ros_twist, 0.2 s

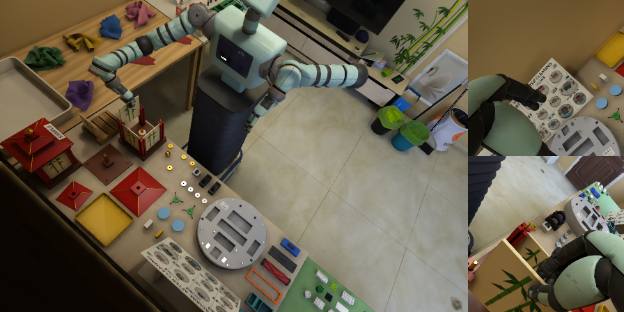R 478 -252 256, -6 -3 -100, -15 99 -2, 0, tips 14 35 104, 18 47 104, 5 46 103. L 365 293 555, 1 0 -100, -100 -1 -1, 81, tips 13 10 103, 18 -89 104, 3 -90 105. Base. Camera 993 457 1320, -51 -15 -85, -59 78 22

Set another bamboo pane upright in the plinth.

right_twist: {linear: {x: 0.004, y: -0.001, z: -0.171}, angular: {x: -0.03, y: 0.02, z: -0.01}}
right_gripper: {position: 0.001}
right_thumb: {thumb_x: 0.000, thumb_y: 0.000, thumb_z: 0.000}
right_index: {index_x: 0.000, index_y: 0.000, index_z: 0.000}
right_middle: {middle_x: 0.000, middle_y: 0.000, middle_z: 0.000}
left_twist: {linear: {x: 0.000, y: 0.000, z: 0.000}, angular: {x: 0.00, y: 0.00, z: 0.00}}
left_gripper: {position: 0.081}
left_thumb: {thumb_x: 0.000, thumb_y: 0.000, thumb_z: 0.000}
left_index: {index_x: 0.000, index_y: 0.000, index_z: 0.000}
left_middle: {middle_x: 0.000, middle_y: 0.000, middle_z: 0.000}
cmd_vel: {linear: {x: 0.000, y: 0.000}, angular: {z: 0.00}}
